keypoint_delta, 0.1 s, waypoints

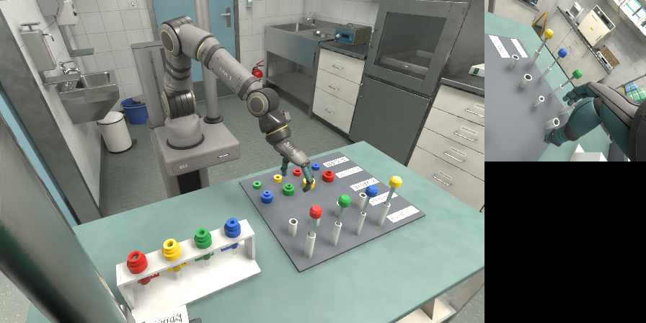R 126 439 532, 3 100 2, 64 0 -77, 64, tips 13 1 105, 18 77 105, 4 78 105. Base. Camera 595, -2 58 82, 100 3 0

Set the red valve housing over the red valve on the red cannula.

R534511532491501497508501501t500500500i500500500m500500500 B500500500
